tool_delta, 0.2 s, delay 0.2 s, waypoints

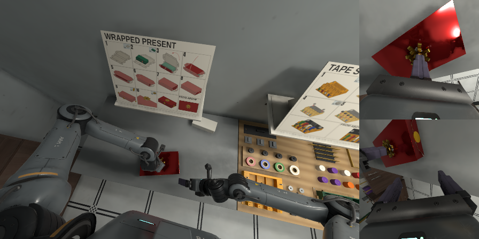R 48 755 -56, -53 84 9, 84 54 -6, 94. L -127 797 41, 3 100 4, 78 0 -63, 0. Base. Camera 889, 0 92 38, 100 0 0

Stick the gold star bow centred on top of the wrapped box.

R500500500500500501500 L492477457500500500542 B501500500
